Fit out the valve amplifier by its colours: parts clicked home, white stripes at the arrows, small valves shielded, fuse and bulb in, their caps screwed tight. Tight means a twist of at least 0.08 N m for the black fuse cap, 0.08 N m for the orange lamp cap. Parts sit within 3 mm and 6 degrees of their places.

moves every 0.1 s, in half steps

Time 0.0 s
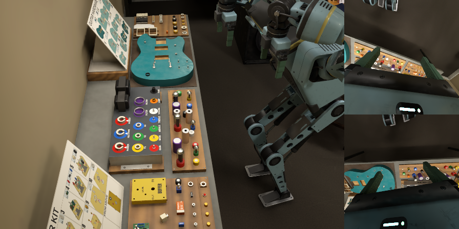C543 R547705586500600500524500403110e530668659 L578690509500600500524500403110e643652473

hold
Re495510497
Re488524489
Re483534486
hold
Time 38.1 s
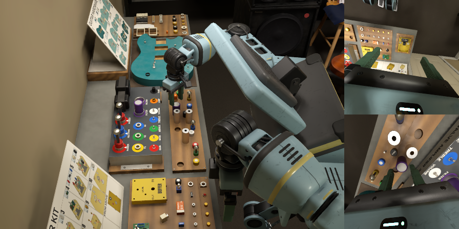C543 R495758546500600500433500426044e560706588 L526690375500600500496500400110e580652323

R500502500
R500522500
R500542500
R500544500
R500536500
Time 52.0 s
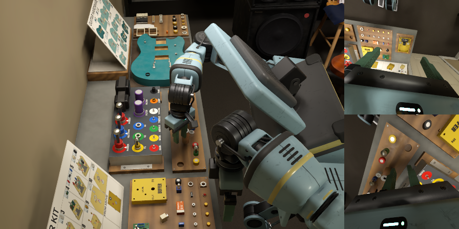C543 R502755486499600500429499429030e524699560 L526690375500600500496500400110e580652323

R583534505499518497500
R564526504499518497500
R545518504501516498500
R523510501e502500504
R507504500500502500500e502494504
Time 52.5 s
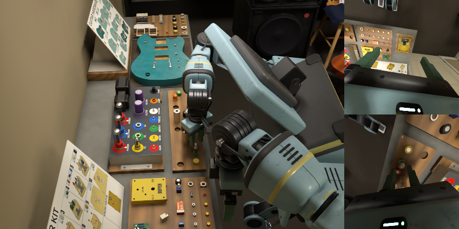C543 R515760487500600500421500439030e526702564 L526690375500600500496500400110e580652323

hold
hold
R498514499
R498530499
R500540500
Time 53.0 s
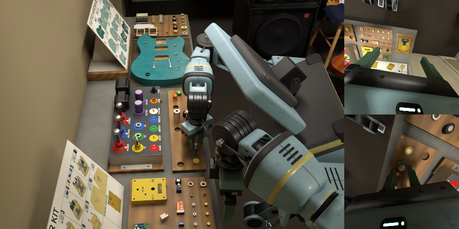C543 R514765487500600500421500439030e526703563 L526690375500600500496500400110e580652323

R500544500
R500538500
R500526500
R500512500
hold
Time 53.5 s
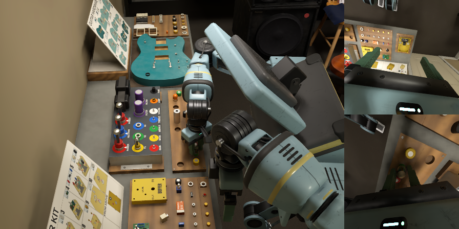C543 R515772487500600500421500439030e526708563 L526690375500600500496500400110e580652323

hold
R500500500500500500482
hold
hold
hold
R500496500
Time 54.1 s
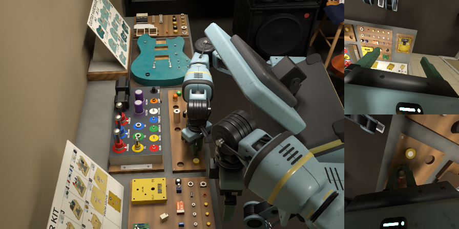C543 R515772487500600500421500439020e526708563 L526690375500600500496500400110e580652323

R500478500498500499491
R497458501
R491450503
R478452504e503468502
R453456509
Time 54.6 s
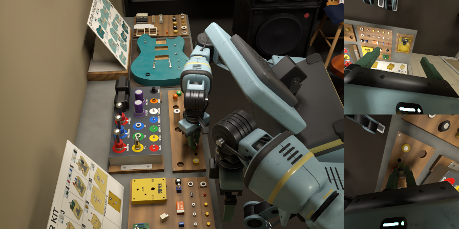C543 R511761488500600499421500439019e527703564 L526690375500600500496500400110e580651323

R428456514
R412460516
R407466517502500501500
R404472518
R403476519e484486477
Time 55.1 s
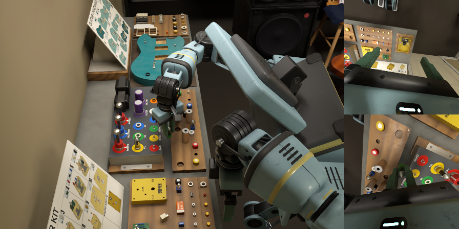C543 R486751492501600499421501439019e524699561 L526690375500600500496500400110e580651323

R402480521
R400484520
R407496517
R412508516
R439518512
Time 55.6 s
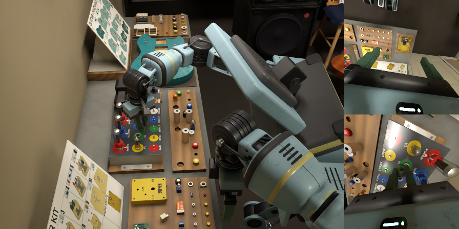C543 R461749497501600499421500439019e518699551 L526690375500600500496500400110e580652323

R465526506
R483520503501500503500
hold
hold
hold
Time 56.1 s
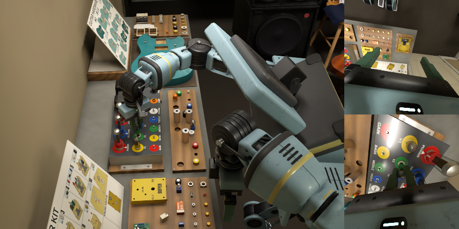C543 R458752498500600499421500439019e517701549 L526690375500600500496500400110e580652323

R503506499
R504514498
R501520498
R500522500
R501528498
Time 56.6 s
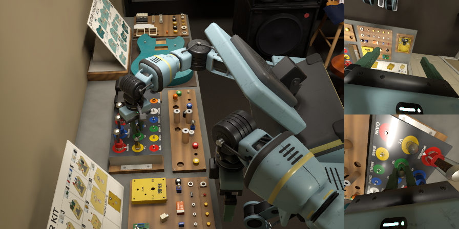C543 R458755497499600499421499439019e517702549 L526690375500600500496500400110e580652323

R503534499
R503532499
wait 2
R503516499
R503506499499500497511
R503504499
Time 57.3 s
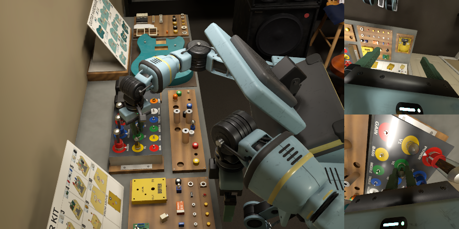C543 R458757497500600499421500439026e517703549 L526690375500600500496500400110e579652323

hold
hold
R500494500
R498474499
R500454500e503474499
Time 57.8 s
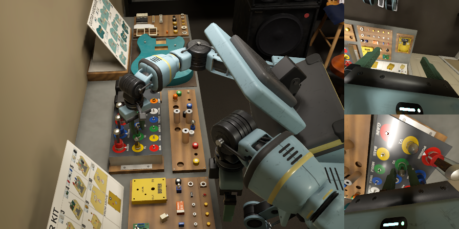C543 R458753497500600499421500439030e517702549 L526690375500600500496500400110e580652323

R504446501500502500500e503468499
R513450506500506500500e508472510
R538466518500508500500
R565484532500510500500
R583502541500510500500
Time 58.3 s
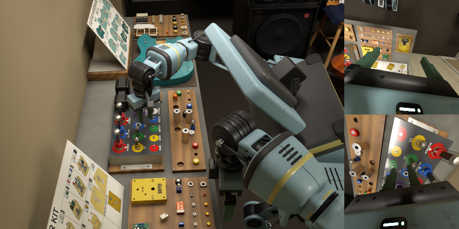C543 R469744502500600499417499444030e522696556 L526690375500600500496500400110e580652323

R593514545501510498500
R597522545499510497500
R595526544499510497500
R595528544501510498500e568512564
R594530543500510500500e571512559
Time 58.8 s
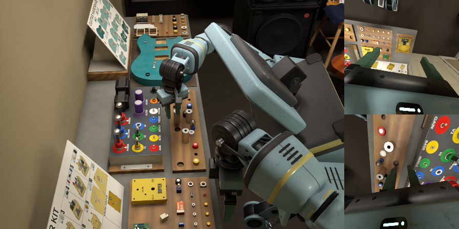C543 R495750515500600500412500453030e539699576 L526690375500600500496500400110e580652323

R590534541498510499500e574516554
R581536537499510497500e569518544
R560530528501510498500
R541526518501510498500
R521516509
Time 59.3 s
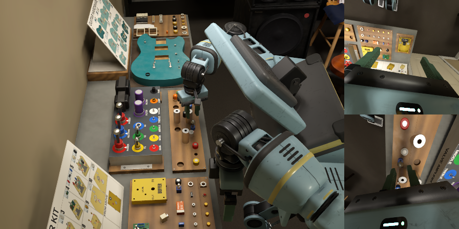C543 R512758523500600500408500461030e556704586 L526690375500600500496500400110e580652323

R506506502498502499500
R500500500
hold
R500502500
R500516500
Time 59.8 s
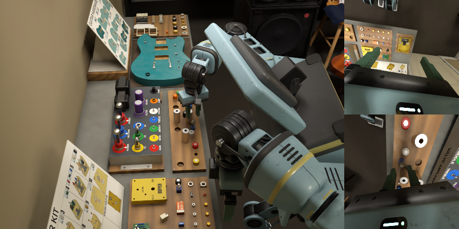C543 R512759523500600499408500461030e557704587 L526690375500600500496500400110e580652323

R500534500
R499546502502500501500
R501552503
R502544501
R500530500
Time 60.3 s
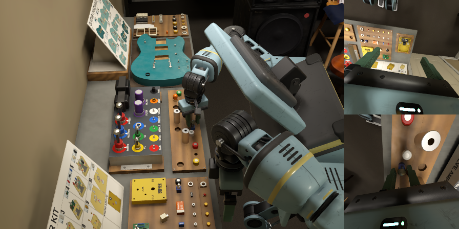C543 R512771523500600500408500461030e556708587 L526690375500600500496500400110e580652323

R500514500
R500504500
hold
R500500500500500500482
hold
hold
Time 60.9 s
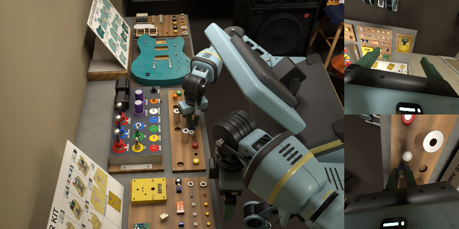C543 R512772523500600500408500461020e556709586 L526690375500600500496500400110e580652323

hold
R500496500
R500478500500500500491
R498460499
R492452497
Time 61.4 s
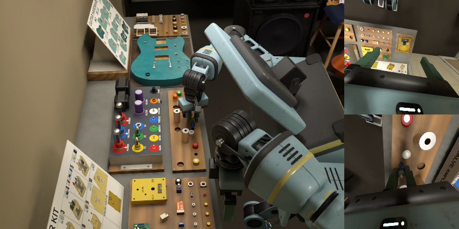C543 R512766523500600500408500461019e556708587 L526690375500600500496500400110e580652323

R479452496500498500500e486476493
R452454492500496500500
R430456487
R416462482500498500500
R408466482500496500500
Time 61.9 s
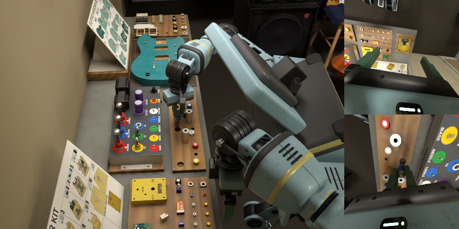C543 R495754520500600500409500459019e546702581 L526690375500600500496500400110e580652323

R404470482500496500500e437482453
R404474482e439480450
R401480482501496503500e442486447
R403486483e444492443
R407494484499496502500e449494442
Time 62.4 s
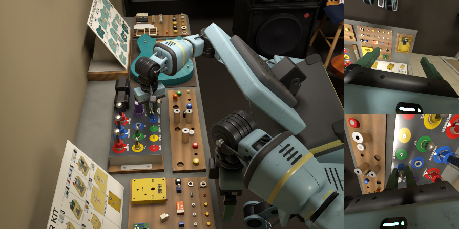C543 R468748514501600499410500456019e529698566 L526690375500600500496500400110e580652323

R416506485e456504444
R442520490502498501500e467508456
R466526494502496501500e484514477
R484520499e494510491
hold
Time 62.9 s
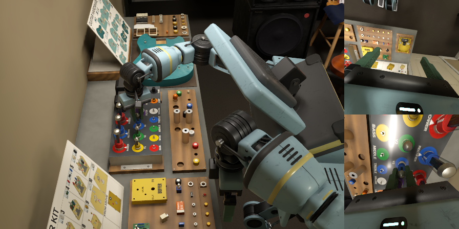C543 R457752512500600499411500454019e521701556 L526690375500600500496500400110e579652323

hold
hold
hold
hold
R502506501
R501512503
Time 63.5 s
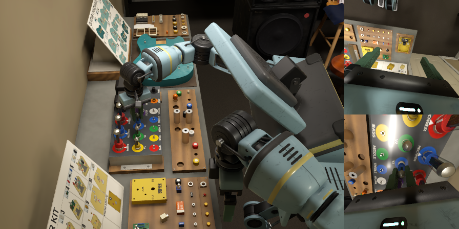C543 R457753512500600499411500454019e521700556 L526690375500600500496500400110e580652323

R499520502
R500524500
R500528500
R502534501
R502530501
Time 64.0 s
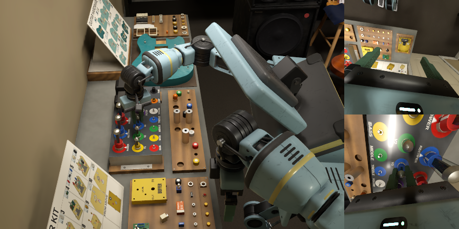C543 R457756513500600499411499454019e521702556 L527690375500600500496500400110e580652323

hold
hold
R502514501
R502506501500500500511
R500504500
hold
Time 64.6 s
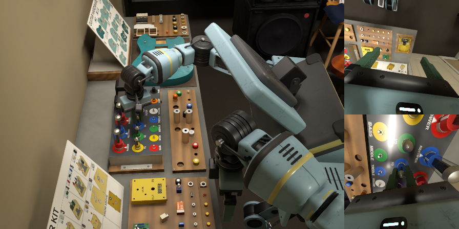C543 R457756513500600499411499454019e521702557 L526690375500600500496500400110e579652323

hold
hold
R500502500
R502494501
R502476501
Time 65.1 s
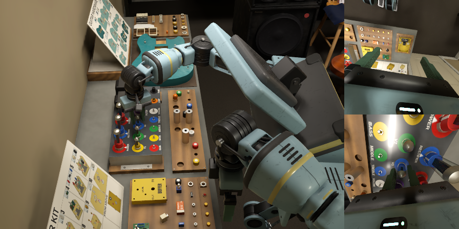C543 R457756513500600499411500454030e521702557 L526690375500600500496500400110e580652323

R500456500
R501446503
R506448509500502500505
R519462532
R534480557499502497500
